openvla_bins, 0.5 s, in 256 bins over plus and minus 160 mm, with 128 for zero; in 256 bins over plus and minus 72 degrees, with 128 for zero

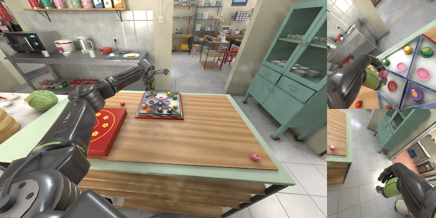R 519 223 114, 0 78 62, 67 -46 58, 15, tips 15 32 125, 21 62 125, 4 62 125, -12 62 122, -27 64 109. L -76 -114 757, -1 79 62, 4 62 -79, 23, tips 15 -29 124, 23 -66 125, 6 -67 126, -10 -42 60, -22 -40 54. Base. Head 27 39. Camera 475, 0 -78 -62

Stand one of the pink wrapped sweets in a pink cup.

129 128 128 128 128 128 39 128 128 128 128 128 128 128 128 128 128 128 128 128 128 128 173 120 138 128 134 133 20 128 126 128 128 128 128 128 128 128 127 127 126 128 128 127 128 128 128 128 128
